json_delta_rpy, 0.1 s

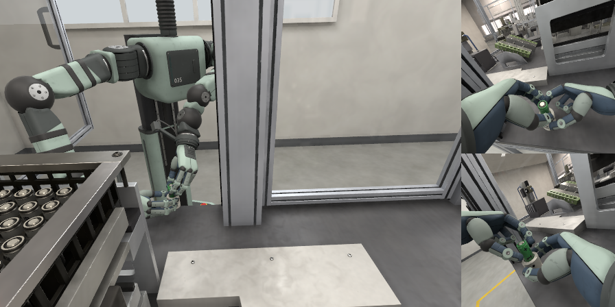R 444 -322 55, 25 93 -27, 97 -25 1, 27, tips 13 18 104, 20 58 105, 5 57 105, -8 35 49. L 446 -315 88, -11 -53 -84, -96 26 -4, 23, tips 13 -19 105, 20 -54 106, 6 -55 106, -8 -36 48. Camera 916 -582 444, -62 64 -45, 73 68 -2

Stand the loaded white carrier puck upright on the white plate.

{"right": {"grip": 0.15}, "left": {"grip": 0.46}}
